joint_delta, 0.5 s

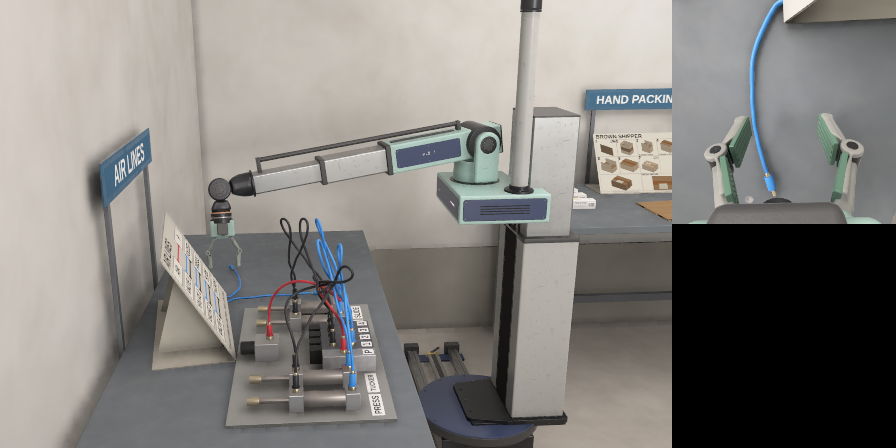R joints -10 82 191 191 15 -82 -90, 863 203 877, -4 26 -96, 99 14 0, 70. Torso joints 718. Base. Camera 632 2211 1591, -5 -96 -28, -100 6 -1

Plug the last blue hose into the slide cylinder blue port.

R512470508508729503434500 B500500500
